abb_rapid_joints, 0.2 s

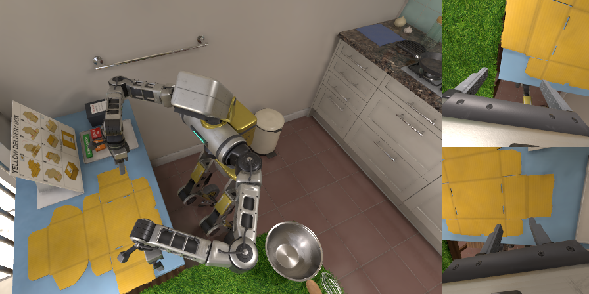R joints 86 55 -78 123 83 -87 70, 410 -175 137, 23 12 -97, -4 -99 -13, 56. L joints 86 49 -79 101 89 -98 39, 453 220 125, 0 0 -100, -22 -98 0, 110. Torso joints 351. Base. Camera 438 531 1057, -38 -46 -80, -80 61 3
T_ROB_R: MoveAbsJ [86.2,55.5,-78.4,123.0,83.3,-86.6,70.3], vmax, fine, tool0;
T_ROB_R: g_MoveTo 55.6;
T_ROB_L: MoveAbsJ [86.0,48.7,-79.3,101.0,88.9,-97.8,39.3], vmax, fine, tool0;
T_ROB_L: g_MoveTo 110.0;
Set_torso [350.5];
Set_base [0.0,0.0,0.0];

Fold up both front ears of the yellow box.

T_ROB_R: MoveAbsJ [86.2,56.3,-77.9,123.6,88.9,-93.7,75.5], vmax, fine, tool0;
T_ROB_L: MoveAbsJ [86.6,48.6,-79.0,100.9,89.3,-98.4,39.3], vmax, fine, tool0;
Set_torso [345.4];
